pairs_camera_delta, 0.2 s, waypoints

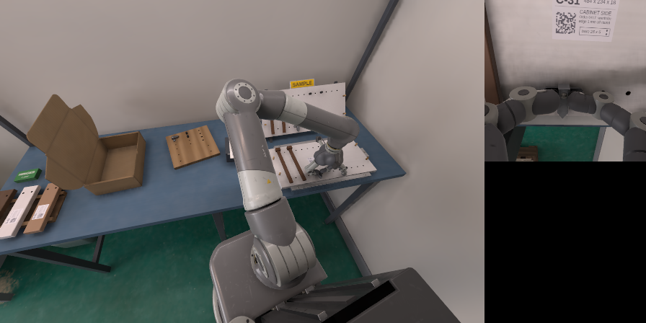R 364 52 861, 4 59 81, 98 -18 9, 7, tips 0 -18 156, 30 113 167, 0 12 158, -30 110 168. Base. Head -23 53. Camera 745, 0 -61 -80

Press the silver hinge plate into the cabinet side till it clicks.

position x=-21 y=-31 z=-11 rotation rx=+6.5 ry=+0.5 rz=-1.0 grip=+1 thumb thumb_x=+0 thumb_y=-2 thumb_z=-3 index index_x=+0 index_y=+5 index_z=-4 middle middle_x=+0 middle_y=+2 middle_z=-2 ring ring_x=+0 ring_y=+5 ring_z=-3 | head pan=+0.1 tilt=+0.0
